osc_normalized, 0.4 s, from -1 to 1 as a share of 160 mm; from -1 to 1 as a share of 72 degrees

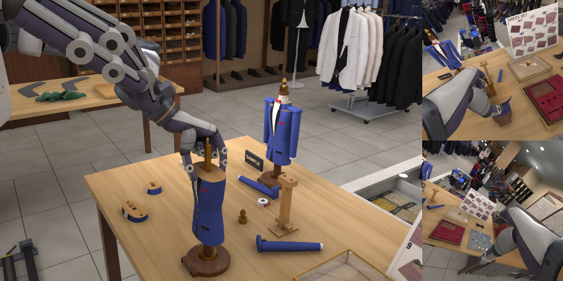R 448 -431 1367, 32 11 -94, 89 32 34, 96, tips 15 -12 123, 21 106 124, 4 106 125, -13 107 122, -28 104 102. L 552 11 1090, 21 -37 -90, -87 -49 0, 35, tips 14 -12 124, 15 -79 125, 6 -45 63, -10 -43 56, -22 -42 51. Camera 551 -670 1458, 1 92 -40, 100 -1 0

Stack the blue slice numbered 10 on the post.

[0.000, 0.000, 0.000, 0.000, 0.000, 0.000, -1.00, 0.000, 0.000, 0.000, 0.000, 0.000, 0.000, 0.000, 0.000, 0.000, 0.000, 0.000, 0.000, 0.000, 0.000, 0.000, 0.000, 0.000, 0.000, 0.000, 0.000, 0.000, 0.03, 0.005, 0.092, 0.000, -0.005, -0.098, 0.002, 0.000, 0.001, 0.026, 0.001, 0.014, 0.020, 0.004, 0.012, 0.013]
